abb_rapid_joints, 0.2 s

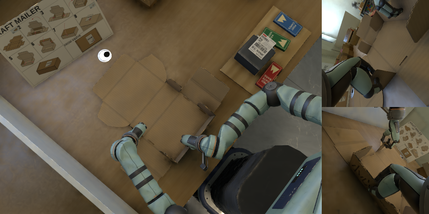R joints 56 14 -71 95 50 -101 108, 417 69 44, -8 0 -100, 98 17 -8, 0, tips 13 29 103, 15 39 102, 6 40 104. L joints 51 24 -21 54 93 -82 -62, 610 159 55, 27 0 -96, -2 100 0, 0, tips 15 -30 89, 16 -42 89, 5 -37 61. Torso joints 256. Base. Camera 413 255 1422, 13 -17 -98, -77 -64 0
T_ROB_R: MoveAbsJ [55.6,14.3,-71.1,95.1,50.2,-101.0,108.3], vmax, fine, tool0;
T_ROB_R: g_MoveTo 0.0;
T_ROB_R: Set_thumb [13.1,29.2,103.1];
T_ROB_R: Set_index [15.5,39.2,101.7];
T_ROB_R: Set_middle [5.8,40.1,103.5];
T_ROB_L: MoveAbsJ [50.9,24.2,-20.7,54.1,93.0,-81.6,-61.6], vmax, fine, tool0;
T_ROB_L: g_MoveTo 0.0;
T_ROB_L: Set_thumb [14.6,-29.8,89.4];
T_ROB_L: Set_index [16.4,-42.1,89.5];
T_ROB_L: Set_middle [5.3,-36.8,60.9];
Set_torso [256.0];
Set_base [0.0,0.0,0.0];

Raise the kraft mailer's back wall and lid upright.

T_ROB_R: MoveAbsJ [55.5,14.3,-71.4,94.7,49.8,-100.5,108.1], vmax, fine, tool0;
T_ROB_R: Set_thumb [15.2,54.1,91.3];
T_ROB_R: Set_index [16.3,32.1,98.1];
T_ROB_R: Set_middle [4.6,33.5,99.7];
T_ROB_L: MoveAbsJ [41.4,27.1,-20.2,71.6,86.9,-76.6,-59.3], vmax, fine, tool0;
T_ROB_L: g_MoveTo 0.1;
T_ROB_L: Set_thumb [16.6,-44.0,81.4];
T_ROB_L: Set_index [18.9,-31.1,82.5];
T_ROB_L: Set_middle [5.3,-36.7,58.3];
Set_base [0.1,0.0,0.0];
